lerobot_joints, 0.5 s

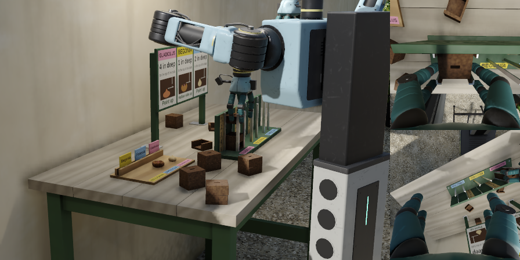R joints -1 130 24 112 -45 92 122, 370 -297 370, 0 0 -100, 0 100 0, 112, tips 19 -66 131, 19 66 131, -19 66 131, -19 -66 131. L joints 101 16 -104 117 -86 76 33, 325 -11 129, 1 0 -100, 41 -91 0, 51, tips 19 34 132, 19 -34 131, -19 -43 131, -19 43 131. Torso joints 709. Base. Camera -871 1238 498, 73 -64 -24, -66 -75 0
{"right_j1.pos": -1.1, "right_j2.pos": 130.0, "right_j3.pos": 23.8, "right_j4.pos": 112.0, "right_j5.pos": -45.1, "right_j6.pos": 91.7, "right_j7.pos": 121.9, "right_grip.pos": 100, "right_thumb_x.pos": 18.6, "right_thumb_y.pos": -65.8, "right_thumb_z.pos": 131.2, "right_index_x.pos": 18.6, "right_index_y.pos": 65.7, "right_index_z.pos": 131.2, "right_middle_x.pos": -18.6, "right_middle_y.pos": 65.7, "right_middle_z.pos": 131.2, "right_ring_x.pos": -18.6, "right_ring_y.pos": -65.7, "right_ring_z.pos": 131.2, "left_j1.pos": 101.0, "left_j2.pos": 16.2, "left_j3.pos": -103.9, "left_j4.pos": 116.6, "left_j5.pos": -85.8, "left_j6.pos": 75.8, "left_j7.pos": 32.7, "left_grip.pos": 46, "left_thumb_x.pos": 18.9, "left_thumb_y.pos": 33.6, "left_thumb_z.pos": 131.8, "left_index_x.pos": 18.6, "left_index_y.pos": -33.8, "left_index_z.pos": 131.0, "left_middle_x.pos": -18.6, "left_middle_y.pos": -43.4, "left_middle_z.pos": 131.4, "left_ring_x.pos": -18.6, "left_ring_y.pos": 43.4, "left_ring_z.pos": 131.4, "t1.pos": 709.3, "forward.pos": 0.0, "left.pos": 0.0, "turn_left.pos": 0.0}

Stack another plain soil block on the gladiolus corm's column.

{"right_j1.pos": -1.1, "right_j2.pos": 130.0, "right_j3.pos": 23.8, "right_j4.pos": 112.0, "right_j5.pos": -45.1, "right_j6.pos": 91.7, "right_j7.pos": 122.0, "right_grip.pos": 100, "right_thumb_x.pos": 18.6, "right_thumb_y.pos": -65.8, "right_thumb_z.pos": 131.2, "right_index_x.pos": 18.6, "right_index_y.pos": 65.7, "right_index_z.pos": 131.2, "right_middle_x.pos": -18.6, "right_middle_y.pos": 65.7, "right_middle_z.pos": 131.2, "right_ring_x.pos": -18.6, "right_ring_y.pos": -65.7, "right_ring_z.pos": 131.2, "left_j1.pos": 98.2, "left_j2.pos": 14.4, "left_j3.pos": -109.2, "left_j4.pos": 115.7, "left_j5.pos": -91.4, "left_j6.pos": 71.5, "left_j7.pos": 34.4, "left_grip.pos": 32, "left_thumb_x.pos": 18.5, "left_thumb_y.pos": 26.4, "left_thumb_z.pos": 131.1, "left_index_x.pos": 18.6, "left_index_y.pos": -21.3, "left_index_z.pos": 129.2, "left_middle_x.pos": -18.6, "left_middle_y.pos": -42.7, "left_middle_z.pos": 131.4, "left_ring_x.pos": -18.6, "left_ring_y.pos": 43.2, "left_ring_z.pos": 131.4, "t1.pos": 709.6, "forward.pos": 0.0, "left.pos": 0.0, "turn_left.pos": 0.0}
